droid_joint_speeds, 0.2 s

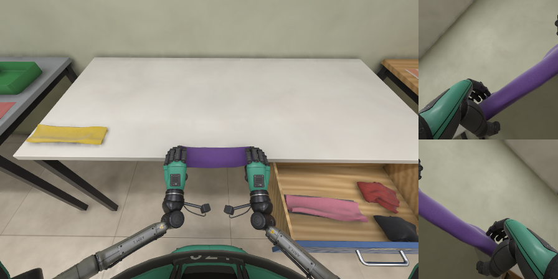R joints -9 24 -36 89 -115 -46 134, 450 -145 788, 86 1 -51, 51 0 86, 60, tips 15 9 124, 21 84 125, 4 85 125, -12 85 121, -28 87 109. L joints 5 27 -57 85 -98 -61 125, 455 99 787, 87 1 -50, -50 0 -87, 60, tips 15 -9 124, 21 -84 125, 4 -84 125, -12 -85 122, -27 -87 109. Torso joints 310. Base. Head 0 49. Camera 104 0 1359, 61 0 -79, 0 -100 0

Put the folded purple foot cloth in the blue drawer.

[-0.09, 0.04, 0.04, 0.17, 0.05, 0.03, -0.10, 0.46, 0.000, 0.025, 0.000, -0.001, -0.027, -0.001, 0.001, -0.023, 0.000, 0.000, -0.026, 0.000, 0.000, -0.020, 0.000, -0.06, 0.06, 0.02, 0.17, 0.04, 0.01, -0.10, 0.46, -0.001, -0.025, 0.000, 0.000, 0.026, 0.000, 0.000, 0.026, 0.000, 0.000, 0.025, 0.000, 0.000, 0.030, 0.000, 0.000, 0.000, 0.000, 0.00, 0.00, 0.00]
